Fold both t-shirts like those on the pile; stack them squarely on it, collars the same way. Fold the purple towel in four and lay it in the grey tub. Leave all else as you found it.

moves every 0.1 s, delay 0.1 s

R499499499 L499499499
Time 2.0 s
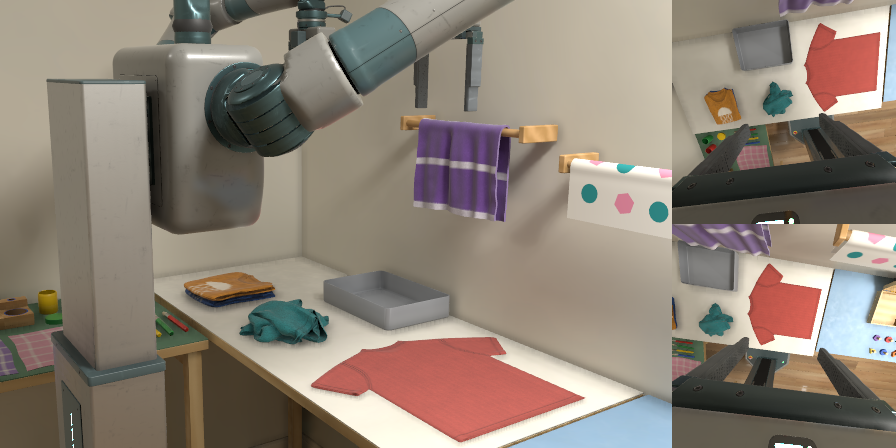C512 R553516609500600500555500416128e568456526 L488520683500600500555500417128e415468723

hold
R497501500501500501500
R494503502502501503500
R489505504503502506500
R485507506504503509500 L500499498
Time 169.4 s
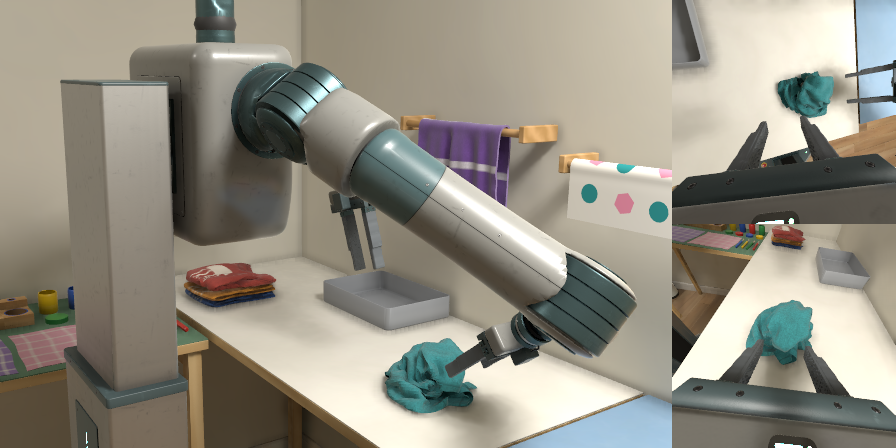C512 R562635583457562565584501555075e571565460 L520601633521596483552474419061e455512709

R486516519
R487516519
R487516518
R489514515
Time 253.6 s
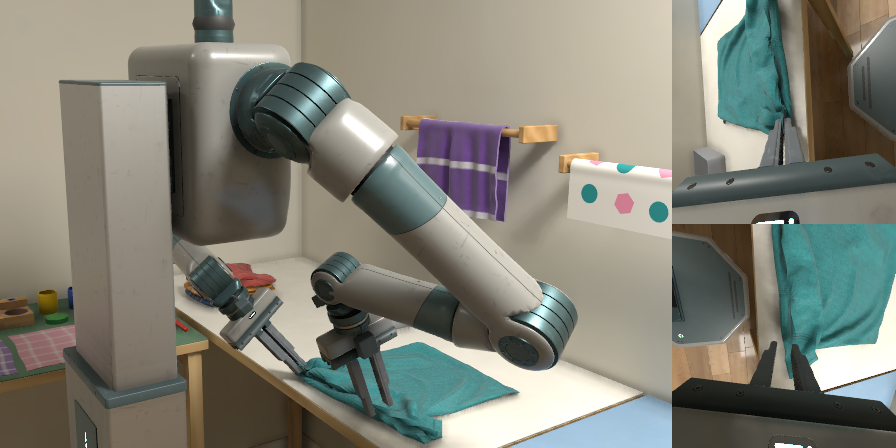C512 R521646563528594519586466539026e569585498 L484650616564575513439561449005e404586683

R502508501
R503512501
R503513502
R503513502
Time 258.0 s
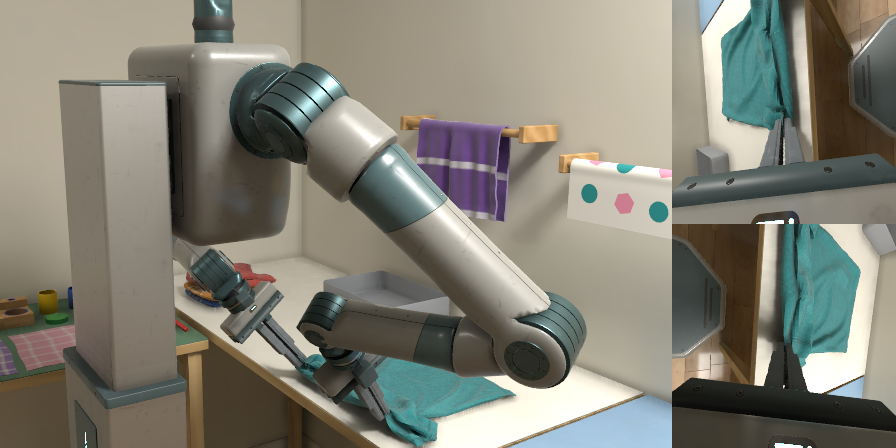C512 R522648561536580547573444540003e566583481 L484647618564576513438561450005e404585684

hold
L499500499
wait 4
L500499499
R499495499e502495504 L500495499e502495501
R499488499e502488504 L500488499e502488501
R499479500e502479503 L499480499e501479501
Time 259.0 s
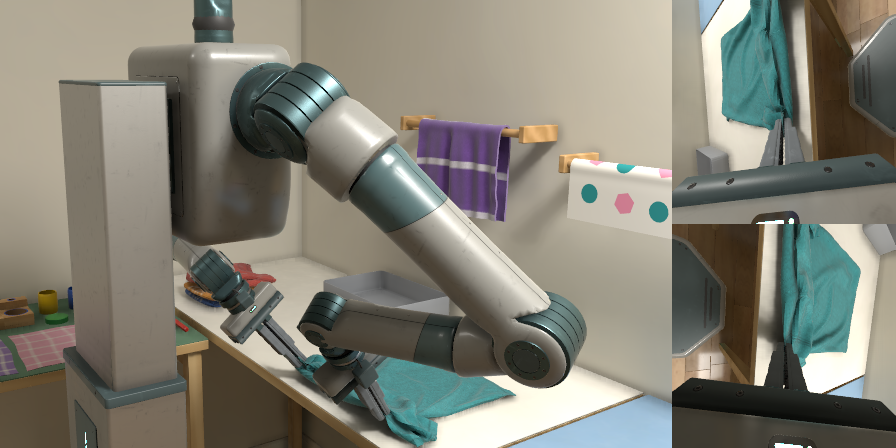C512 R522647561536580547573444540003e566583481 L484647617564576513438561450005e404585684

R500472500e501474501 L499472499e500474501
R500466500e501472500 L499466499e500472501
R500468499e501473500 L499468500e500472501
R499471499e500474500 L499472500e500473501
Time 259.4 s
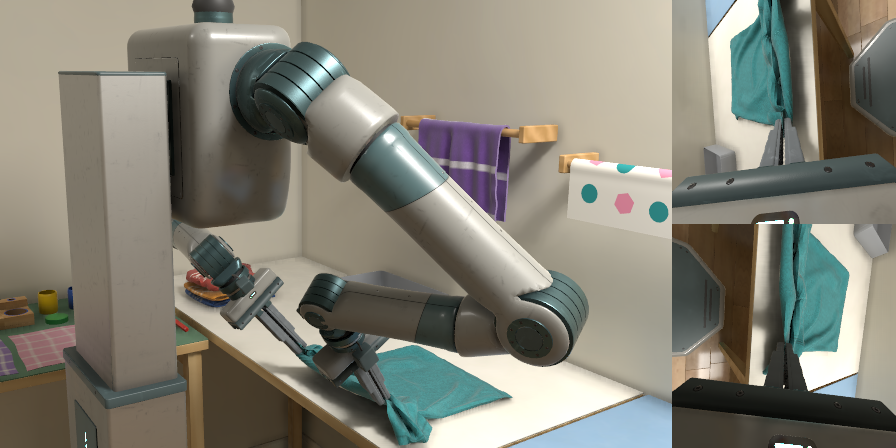C512 R522639561536580547573444540003e567575482 L484638617564576513438561450005e405577684

R499474499e500474501 L499474500e500474501
R499474499e500474501 L499474499e500474500
R499474499e500474500 L499473499e500474500
R500474500e500474500 L499474499e500474500
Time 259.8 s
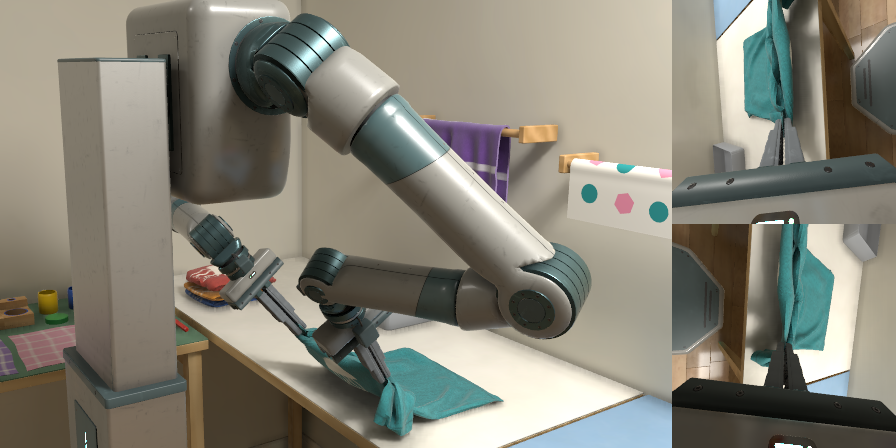C512 R522629561536580547573444540003e567566482 L484629617564576513438561450005e405568684

R500477500e500475500 L500477499e500474500
R500482499e500477500 L500483499e501476500
R499490499
L499496500
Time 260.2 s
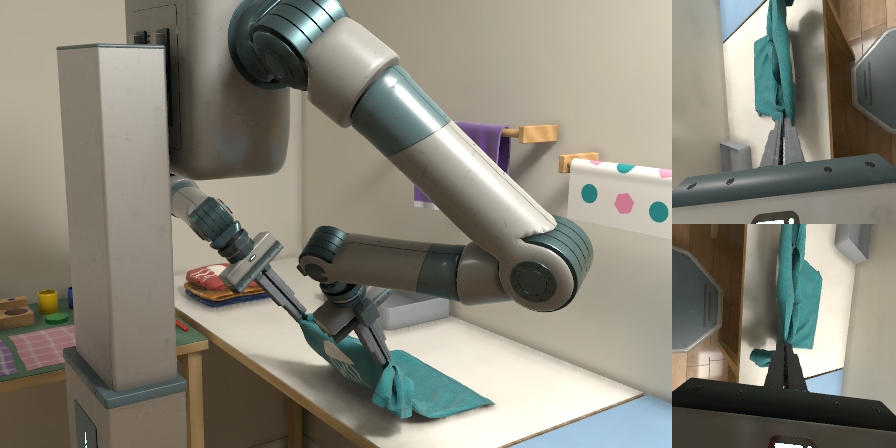C512 R522621561536580547573444540003e567557482 L484621617564576513438561450005e405559684

hold
hold
hold
hold
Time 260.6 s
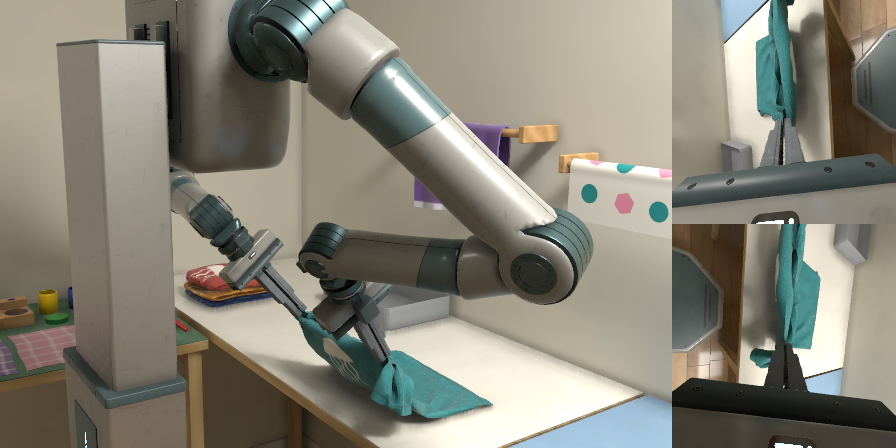C512 R522620561536580547573444540003e567555482 L484620617564576513438561450005e405558684

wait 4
R496512497497500502500 L495513497499500504500
R493525494494500505500 L490527495498500508500
R491536493492500507500 L488537494497500511500
R491539493491500507500e501502509 L489539495497500512500e511504498
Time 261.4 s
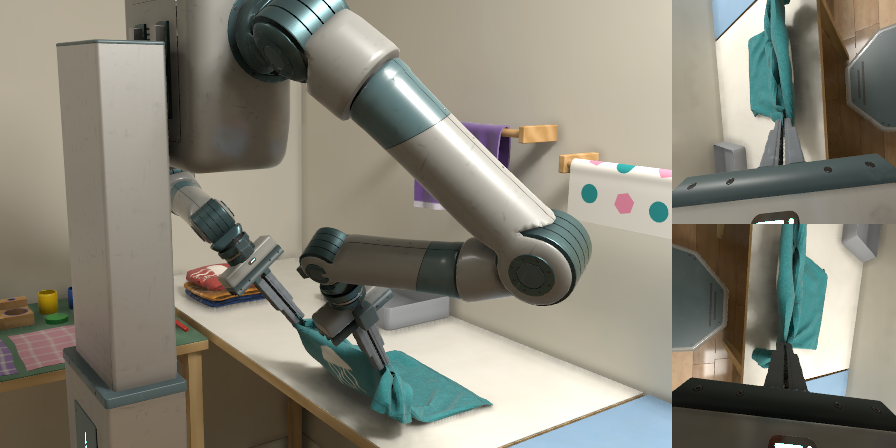C512 R521625560533583544574448542003e566556482 L482625616559580512435556449005e405558683

R492540494490500508500e502502513 L491539496497500513500e516504499
R494540495489500508500e503502516 L493539497497500514500e520504500
R496540496488500508500e503502516 L494537498497500515500
R497537497489500507500e502502517 L496534499497500514500
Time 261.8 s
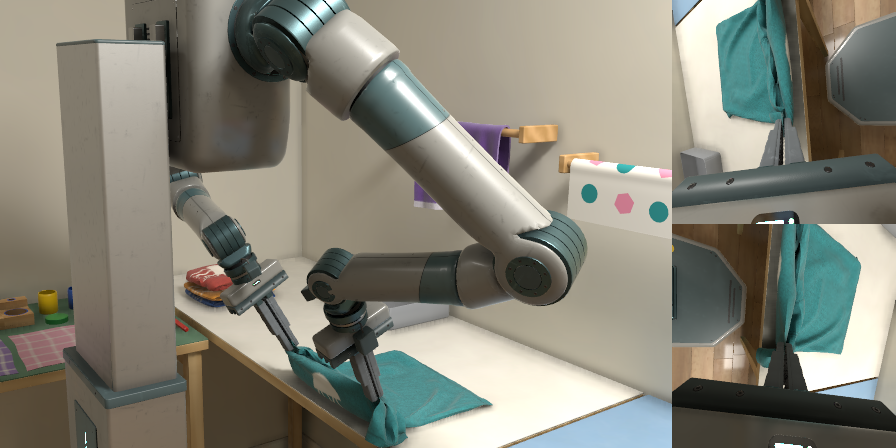C512 R518640558526591533579460548003e566557486 L479639615546588509427544447005e410560682

R498525498492500505500 L497522499498500510500
R499512498 L498511500
hold
hold
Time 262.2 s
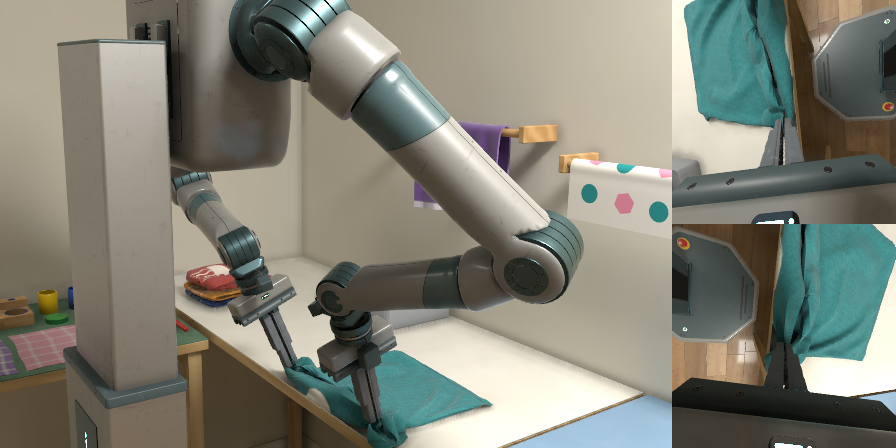C512 R518648558520595525581469551003e566558490 L478647615537593507423535446005e415561682

hold
hold
R499499499500500500511 L499499499500500500510
R499498499500500500525 L499498499500500501524
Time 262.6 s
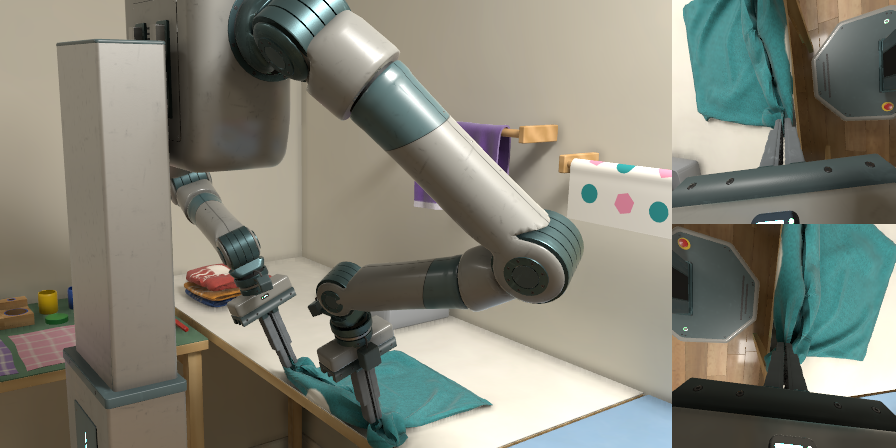C512 R518648558520595525581469551003e566558490 L478647615537593507423534446007e415561682

R498497498 L498497499
R498497498 L498496499
hold
L499498499500501500500
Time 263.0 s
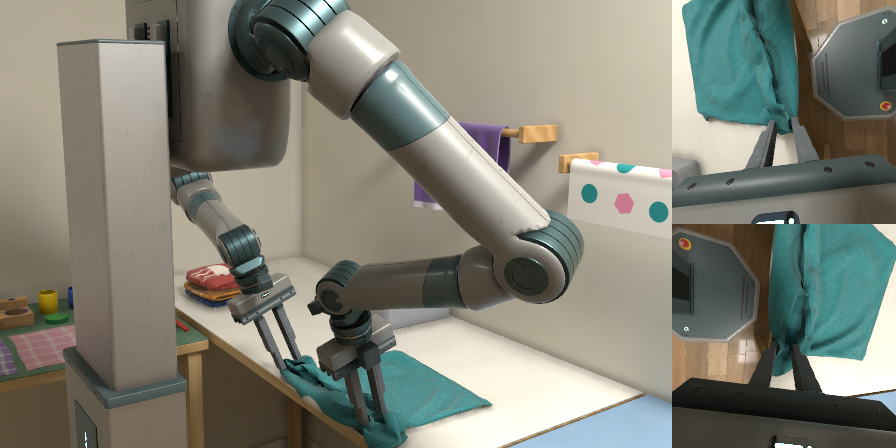C512 R518648557520595525581469551028e566558490 L478646615536593507423534446029e415561682

R499499500
hold
hold
R498491498499500501503 L497492498500500502500
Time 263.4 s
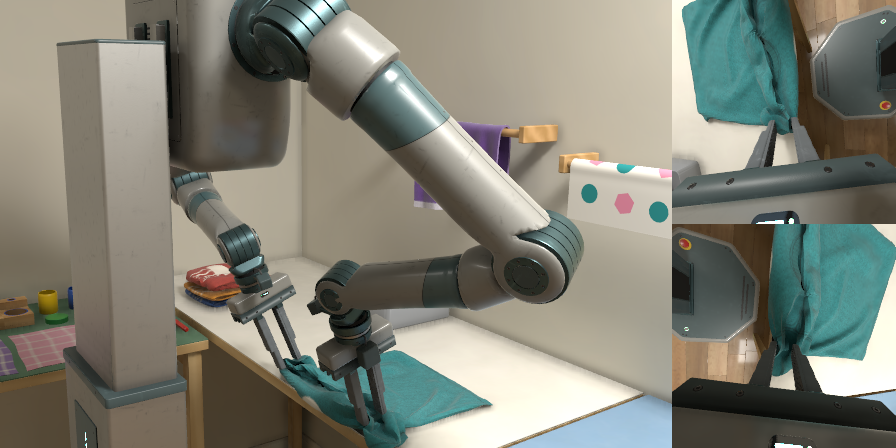C512 R517647557520595525581469551028e566558490 L478646615536593507422534447029e415561682

R496481496497500502506 L495482498500499504506
R496468495494500504500 L494470498500499508500
R499460496491500506500e519481514 L496462501500499512500
R511461503491500506500 L509463507500500513500
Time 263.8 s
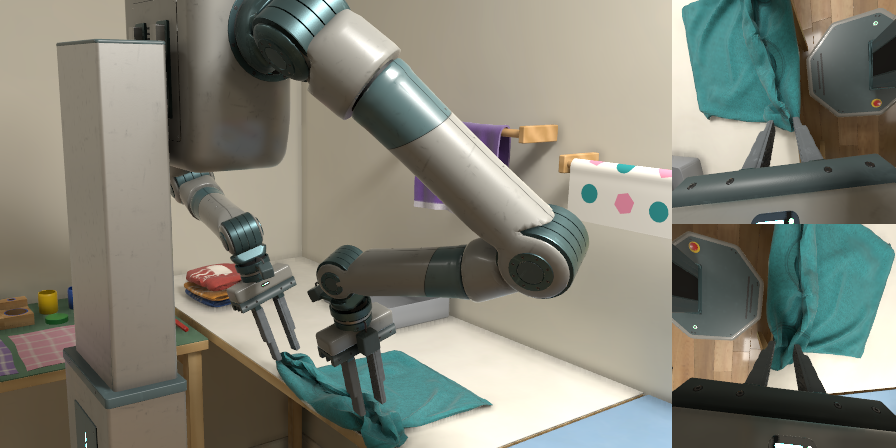C512 R516640556517596521581474552034e568556490 L476640615530595507421529446035e416560683

R524467510491500505500 L522469515499500512500
R534476517493500504500 L534478521499500510500
R538482521495500504500 L538484524499500508500
R539487523496500503500 L541488525499500507500e536480514
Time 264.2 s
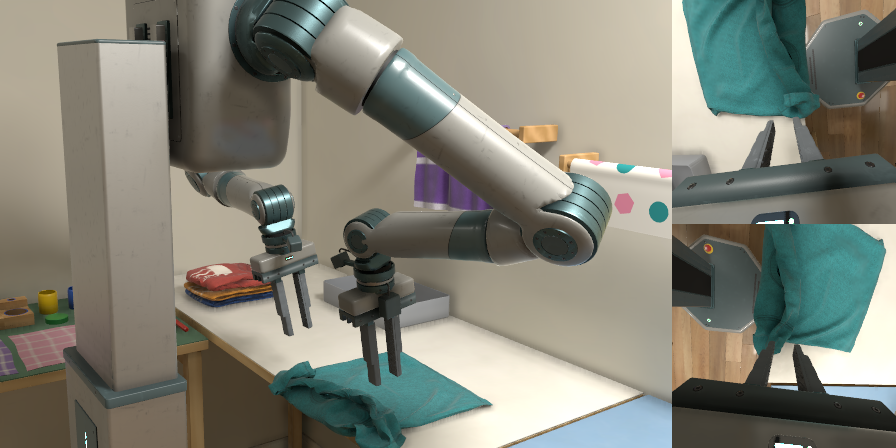C512 R525630560511599511583484554034e577546495 L484629620517598506418517446035e428556687

R540490523496500503500 L541490525499500506500e534479512
R540492524496500503500 L542492525499500506500e533480510
R541494524496500503500 L542494525499500506500e531483507
R541497525497500503500 L543497525498500505500e529485504
